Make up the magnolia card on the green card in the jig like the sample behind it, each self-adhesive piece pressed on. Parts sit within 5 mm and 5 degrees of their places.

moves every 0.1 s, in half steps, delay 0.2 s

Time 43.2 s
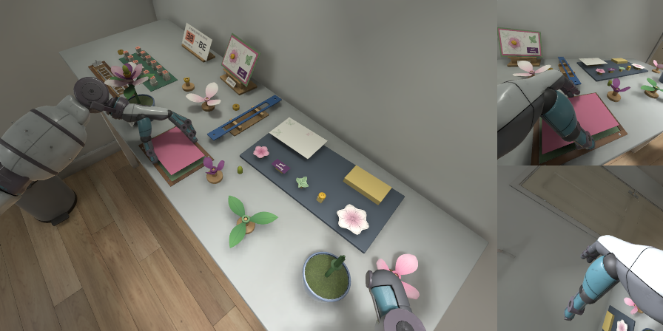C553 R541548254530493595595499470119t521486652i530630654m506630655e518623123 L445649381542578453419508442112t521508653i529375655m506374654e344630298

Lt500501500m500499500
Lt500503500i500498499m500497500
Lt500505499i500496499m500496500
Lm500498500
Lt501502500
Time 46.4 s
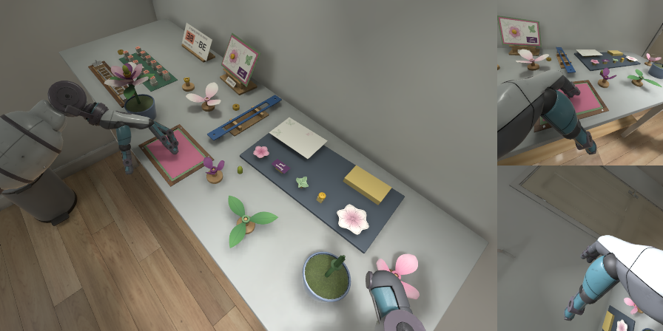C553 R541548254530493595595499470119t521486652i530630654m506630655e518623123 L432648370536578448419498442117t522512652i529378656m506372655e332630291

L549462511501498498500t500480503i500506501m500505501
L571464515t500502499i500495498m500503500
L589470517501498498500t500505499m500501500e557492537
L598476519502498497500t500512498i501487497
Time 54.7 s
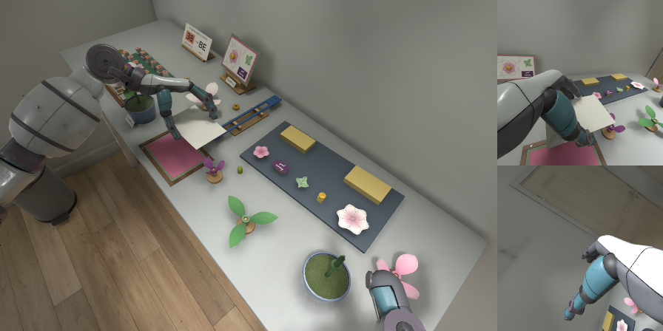C553 R541548254530493595595499470119t521486652i530630654m506630655e518623123 L459628383543578454420510441097t523501653i530385655m506382655e351624306

L445558494498504499500
L462554497
L481542499t499497500
L490528500
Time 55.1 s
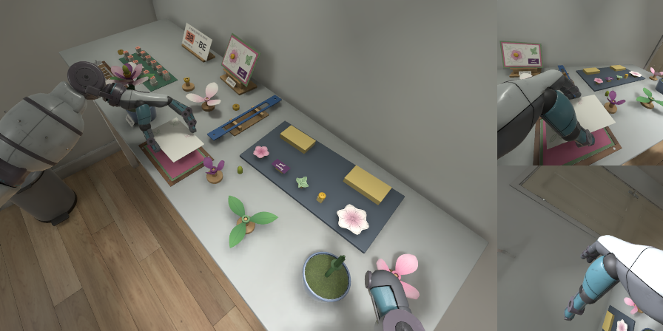C553 R541548254530493595595498470119t521486652i530630654m506630655e518623123 L446640382543577453419510442097t523501653i530385655m506382655e345628300

L497514500
hold
hold
hold
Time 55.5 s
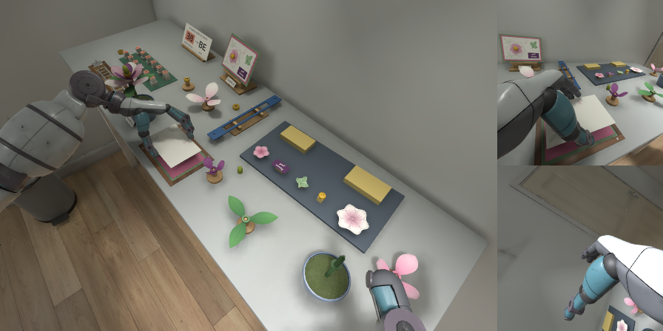C553 R541548254530493595595499470119t521486652i530630654m506630655e518623123 L445644382543577453419510442097t522501653i530385655m506382655e344629299

L498508499
L498514499
L498520499
L498518499
L498516499
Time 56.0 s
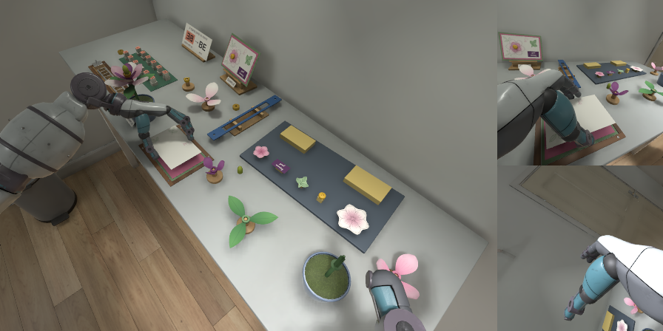C553 R541548254530493595595499470119t521486652i530630654m506630655e518623123 L445646382542577453419509442097t522501653i530385655m506382655e344630298

L500512500
hold
L501504498t499498500
Lt500499500m500501500
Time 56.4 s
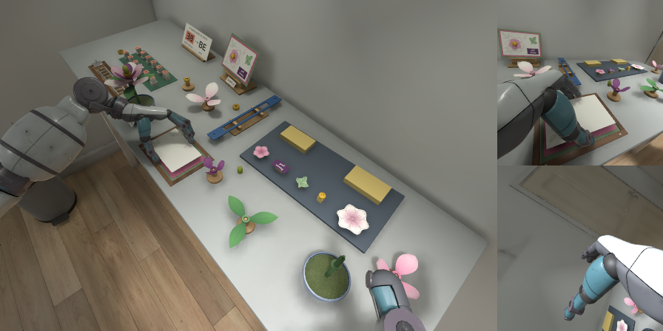C553 R541548254530493595595499470119t521486652i530630654m506630655e518623123 L445649381542577453419509442097t522501653i530385655m506382655e345631297

L500500500t500501500m500499500
Li500499500
Lt500501500i500498500m500499500
Lt500501500m500499500
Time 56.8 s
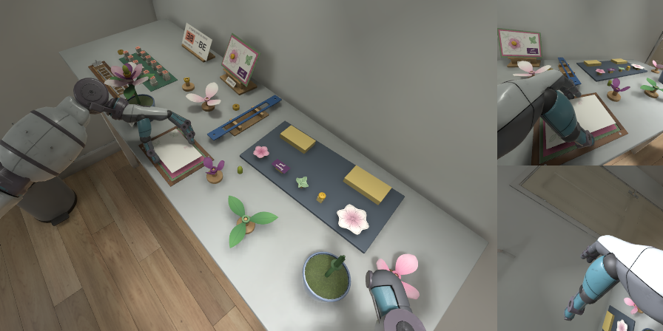C553 R541548254530493595595499470119t521486652i530630654m506630655e518623123 L445649381542577453419509442099t522502653i530385655m506381655e345631297

Lt500503500i500496500m500497500
Lt500506500i500493500m500494500
Lt500504500m500496500
Lm500499500
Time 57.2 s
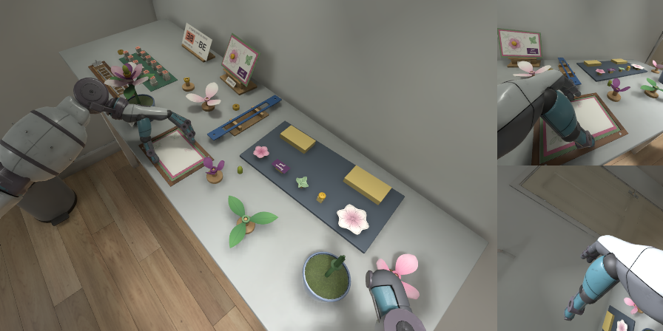C553 R541548254530493595595499470119t521486652i530630654m506630655e518623123 L445649381542577453419509442106t522506653i530380655m506378655e345631297

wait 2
L498488499498500503500
L495478494495500506500
L482478484494500508500
L467490474494500508500
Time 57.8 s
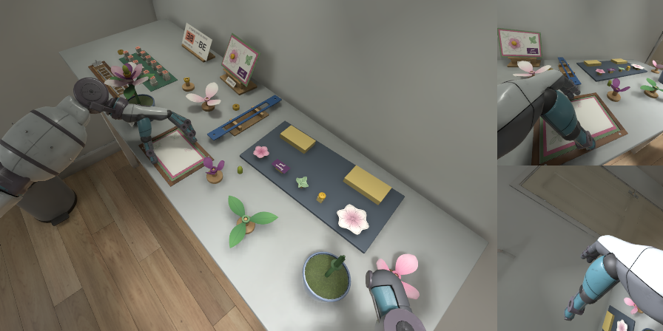C553 R541548254530493595595499470119t521486652i530630654m506630655e518623123 L444647381541577452419508442111t522508653i530377655m506376655e344629298

L457494467494500508500
L457496464494500508500
L464502469
L474510478
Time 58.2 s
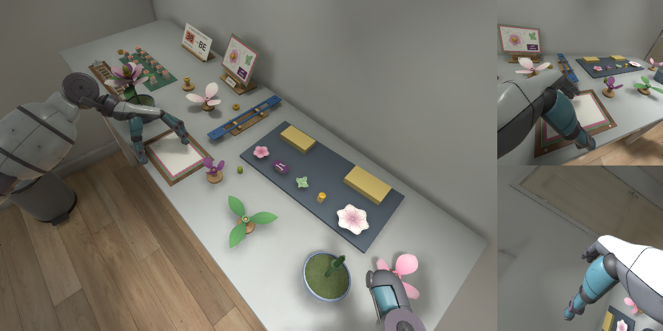C553 R541548254530493595595499470119t521486652i530630654m506630655e518623123 L437645375537578449419500442111t522508653i530377655m506376655e336629295

L487512491
L497510498
L500506500
L500506500
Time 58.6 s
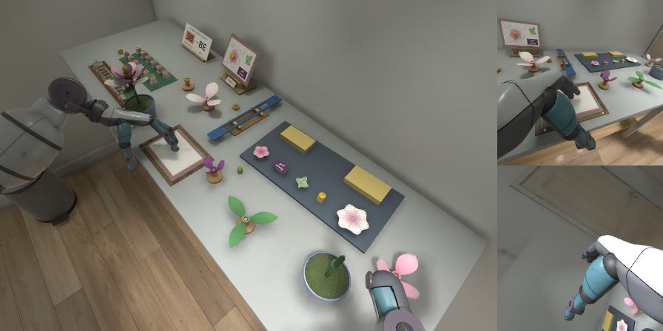C553 R541548254530493595595499470119t521486652i530630654m506630655e518623123 L432647371536578448419499442110t522508653i530377655m506376655e333630292

hold
L500504500499500502500
hold
hold
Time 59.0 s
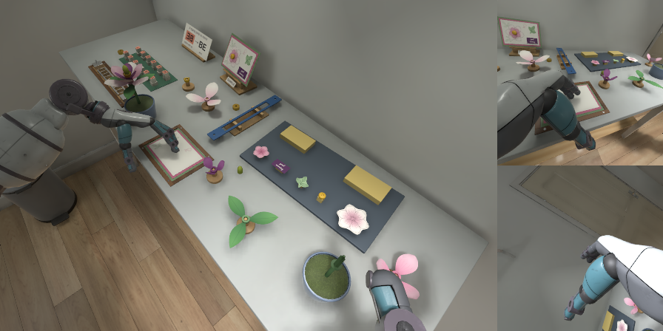C553 R541548254530493595595499470119t521486652i530630654m506630655e518623123 L432647371536578448419499442111t522508653i530377655m506376654e333630292

L500490500500500500500m499500500
L500476500
L500462500
L500458500
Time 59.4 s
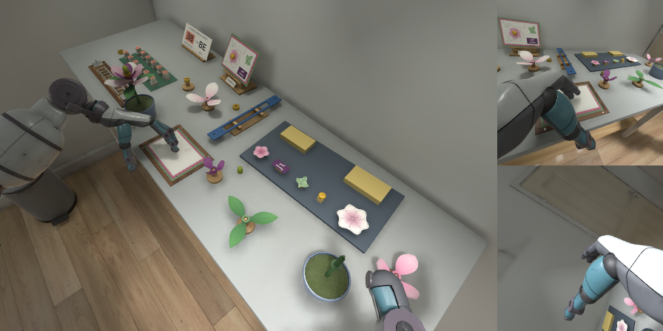C553 R541548254530493595595499470119t521486652i530630654m506630655e518623123 L432645371536578448419499442110t522507653i530377655m505376654e332629292

L501464498
L500476500
L500490500
hold
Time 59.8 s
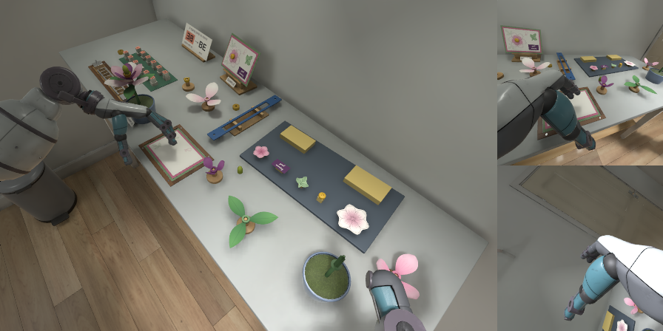C553 R541548254530493595595499470119t521486652i530630654m506630655e518623123 L432638371535578448419498442110t522507653i530377655m505376654e332627294

L500500500
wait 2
Lt500501500i499499500m500507500
Lt499503500i496497499m500534492
Lt500505499i494495498m502561466
Lt500505499i493495498m503557448
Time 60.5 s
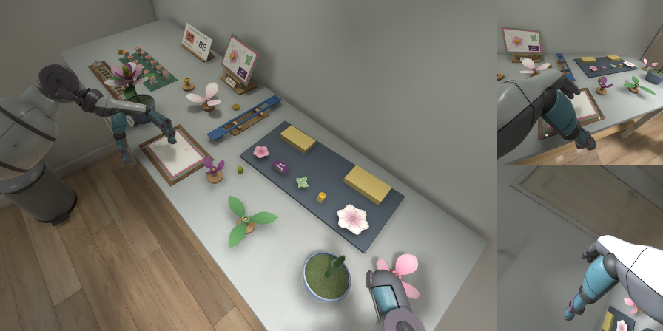C553 R541548254530493595595499470119t521486652i530630654m506630655e518623123 L432638371535578448419498442109t522508653i529376655m505381654e332627294

Lm505533451
Lm502510476
Lm500503491
Lm500500495
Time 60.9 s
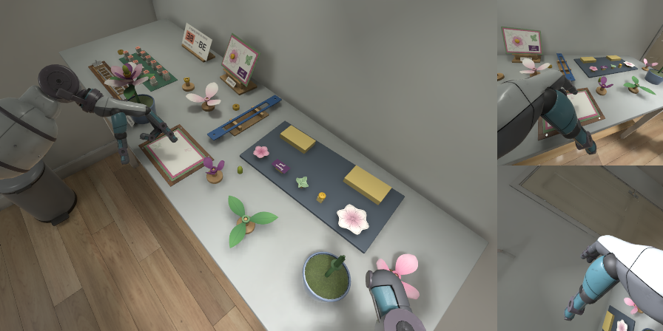C553 R541548254530493595595499470119t521486652i530630654m506630655e518623123 L432638371536578448419498442086t521514652i522370653m509445600e332627294

Lm500500495
L500496500t500498501i500509502
L503484500t500494501i500513502
L508468496502498501500t500491501i500514501
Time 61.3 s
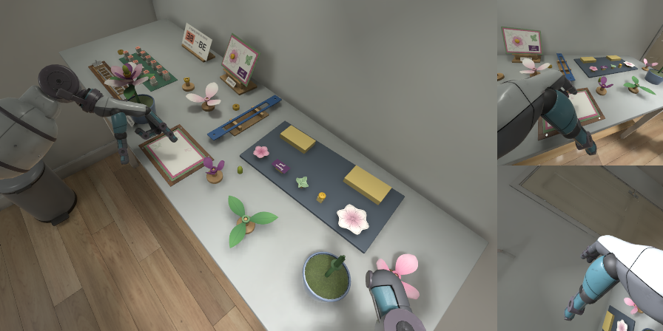C553 R541548254530493595595499470119t521486652i530630654m506630655e518623123 L432638371536578448419498442085t521514652i522371653m509446594e332627295

L521454491503496502500t500489501i500512500
L538448485505494504500t500489501i500505500
L561444477505494504500i500505500
L578448470504492505500t500496498
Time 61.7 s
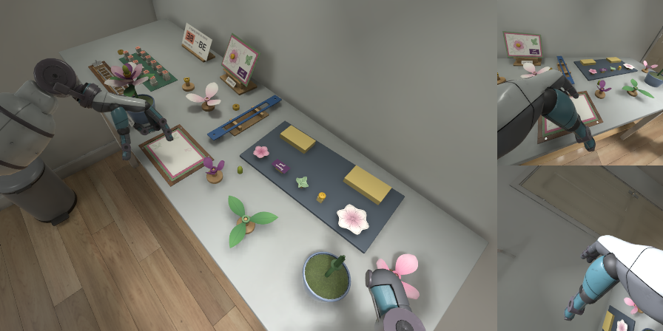C553 R541548254530493595595498470119t521486652i530630654m506630655e518623123 L436630370536579450420498440065t521503655i522388654m509446593e332625297

L588456467504492505500t500498499i500502500e532492524
L592466465505492504500t500495500i500507500m500500499
L593474464505492504500t500499500i499500500m500500499
L593480464505492504500t500497500i500499500m499500500
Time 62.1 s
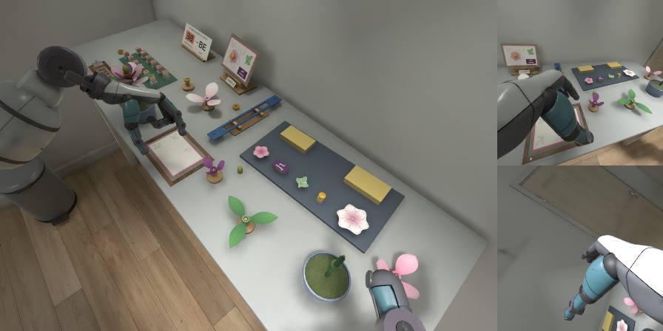C553 R541548254530493595595499470119t521486652i530630654m506630655e518623123 L452620364535582455423497436058t522497653i522391654m509446593e338622302

L596482463506492502500m500500501
L596486463506492502500
L597490464505492504500
L597492464505492504500
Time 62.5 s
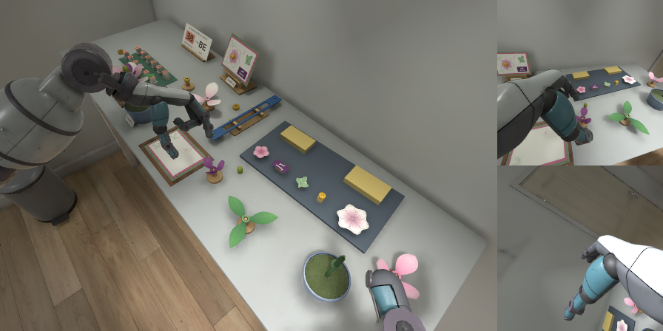C553 R541548254530493595595499470119t521486652i530630654m506630655e518623123 L472616357535585460427497431054t522493653i522392655m508446593e347620308

L599496463505492504500
L597500462505492504500e582510510
L597502462506492505500e586512503
L597504464506492505500
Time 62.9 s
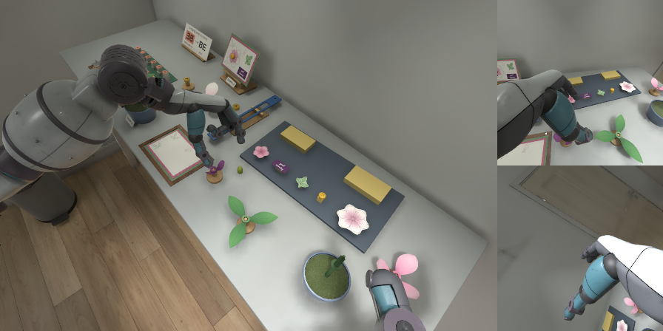C553 R541548254530493595595499470119t521486652i530630654m506630655e518623124 L493615349534587465431497427054t522493653i522392655m509446593e363619312

L597504464506492502500
L597510462506492502500
L596512463506492505500
L596514463506492505500
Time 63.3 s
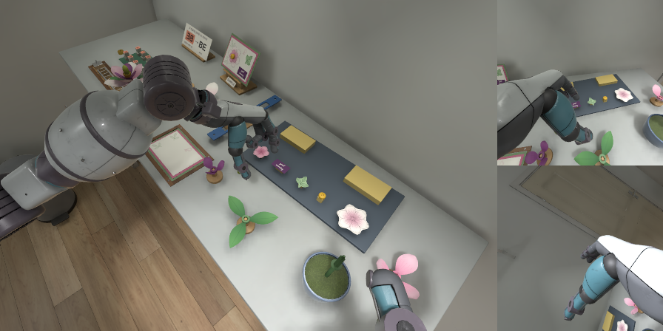C553 R541548254530493595595499470119t521486652i530630654m506630655e518623123 L514616342533589470436498423054t522493653i522392654m509446593e382621312

L596518463505490504500
L595522465505490504500
L593526464506492505500
L593532464506492505500
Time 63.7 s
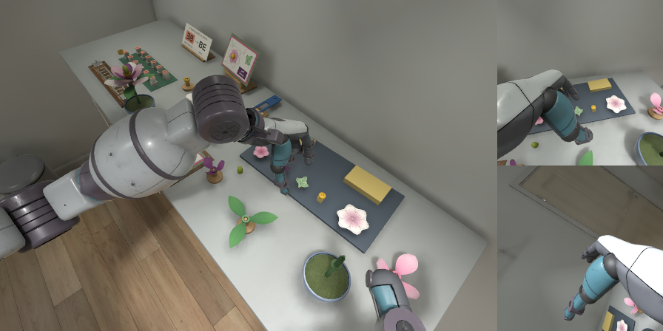C553 R541548254530493595595499470119t521486652i530630654m506630655e518623123 L534619335531592475441498419054t522493653i522392654m509446593e402622308

L590538464506492502500
L585544468506492502500
L576552471505492504500
L562554476505494504500
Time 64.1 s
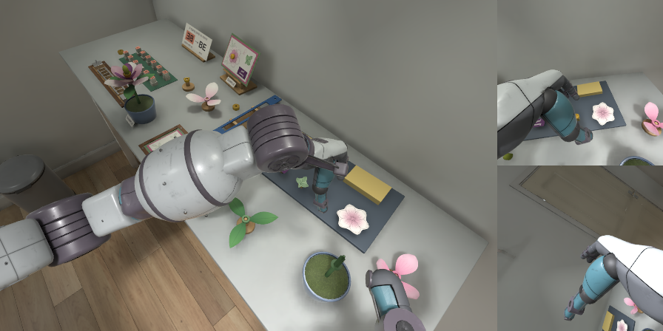C553 R541548254530493595595499470119t521486652i530630654m506630655e518623123 L554626328530593480446500416054t522493653i522392654m509446593e420623300

L545552483506494502500
L527548490504494501500
L511538495502496501500
L504524498e500504497
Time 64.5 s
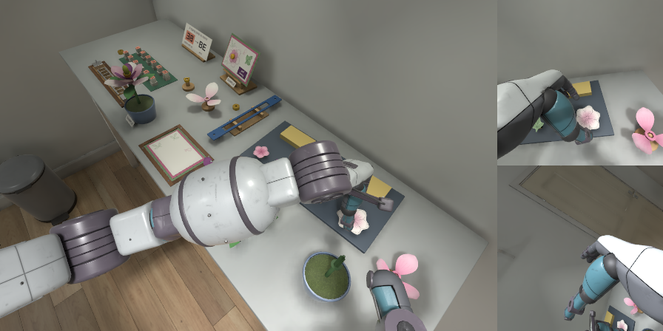C553 R541548254530493595595499470119t521486652i530630654m506630655e518623123 L566636323528595485450501414054t522493653i522392654m509446593e429624294

Le498500503
L499504502
L500502500
hold
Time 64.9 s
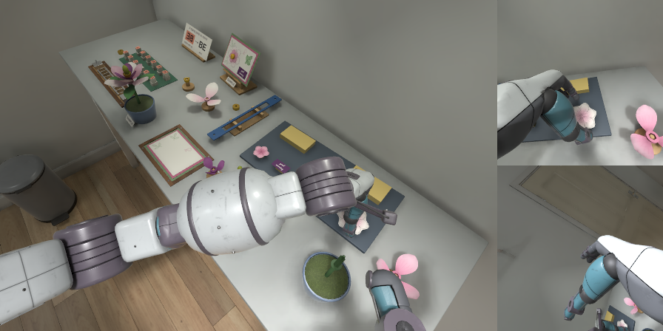C553 R541548254530493595595499470119t521486652i530630654m506630655e518623123 L567640323528595485451501413054t522493653i522392654m509446593e429625294

hold
L500508500
L499516502502500501500
L500522503
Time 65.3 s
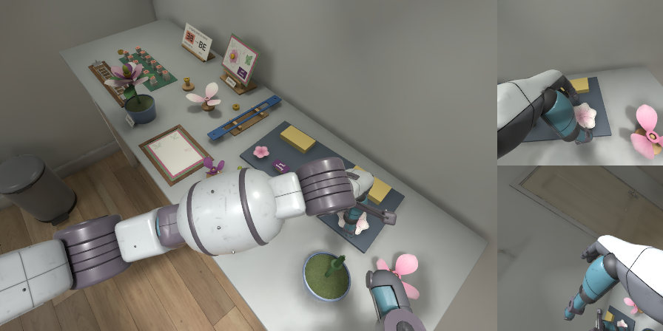C553 R541548254530493595595499470119t521486652i530630654m506630655e518623123 L567641323528595486451501413054t522493653i522392654m509446593e429625293

L500522503
L500518500
L500512500
L500506500
